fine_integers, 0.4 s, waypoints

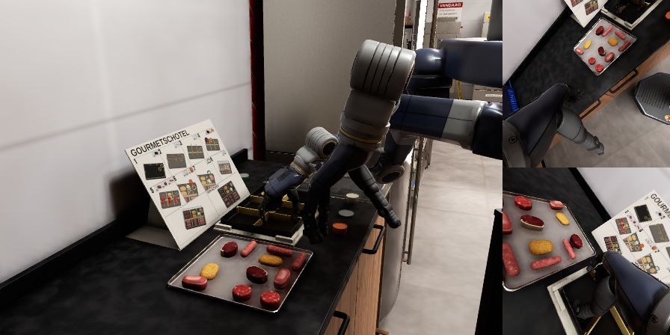R 439 -232 61, 3 -1 -100, 100 8 3, 43, tips 16 7 120, 15 86 121, 6 44 74, -10 40 66, -22 39 59. L 381 231 262, -30 22 -93, -76 53 37, 96, tips 15 12 123, 21 -106 124, 4 -106 125, -13 -107 122, -28 -104 102. Base. Camera 567 792 549, -5 -95 -31, -100 6 -3
43905,-23188,6130,21181,22867,243,4276,1595,731,11951,1516,8625,12134,603,4389,7402,-982,3985,6571,-2174,3948,5927,38066,23124,26242,13518,-25971,-5097,9600,1505,1200,12308,2108,-10568,12423,400,-10621,12530,-1252,-10690,12154,-2813,-10438,10221,0,0,0

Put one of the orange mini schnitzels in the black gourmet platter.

46336,-14518,6155,26043,17380,37,4293,1454,715,11908,1511,8653,12015,603,4411,7411,-983,4032,6621,-2154,3955,5893,38057,23188,26223,13519,-25965,-5094,9600,1505,1201,12308,2108,-10567,12423,400,-10621,12530,-1253,-10690,12154,-2813,-10438,10221,6,-4,0
